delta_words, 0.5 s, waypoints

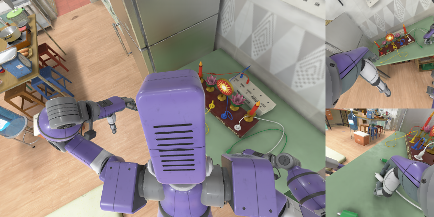R 270 928 158, -31 92 -24, -61 0 79, 14, tips 17 27 106, 17 67 108, 6 44 74, -10 40 66. L -228 495 260, 0 100 0, -64 0 -77, 96, tips 15 12 123, 21 -106 124, 4 -106 125, -13 -107 122. Base. Camera 924, -14 85 50, 99 17 0

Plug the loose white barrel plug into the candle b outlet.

R down 1 cw 1 close 8t500504500i501491500m500500499r500500499 L right 0 tipaway 0 B501500500
